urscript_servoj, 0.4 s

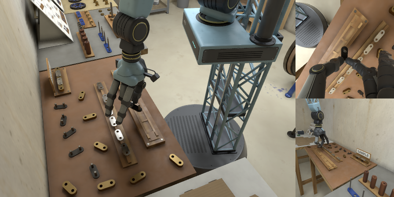R joints -40 27 1 132 3 17 -13, 426 325 92, 4 6 -100, 63 77 7, 3, tips 0 -14 175, 30 108 170, 0 12 177, -30 95 176. Torso joints 537. Camera 404 949 672, -4 -74 -67, -100 6 -1
servoj([-0.7059, 0.4691, 0.0104, 2.3035, 0.0469, 0.3013, -0.2188])
rq_move(250)
set_thumb([0.000, -0.014, 0.175])
set_index([0.030, 0.108, 0.170])
set_middle([0.000, 0.012, 0.177])
set_ring([-0.030, 0.095, 0.176])
set_torso([0.537])

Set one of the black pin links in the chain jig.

servoj([-0.5554, 0.4259, -0.0458, 2.4019, 0.1178, 0.2499, -0.2188])
rq_move(255)
set_thumb([0.000, -0.006, 0.172])
set_middle([0.000, -0.002, 0.172])
set_ring([-0.030, 0.095, 0.177])
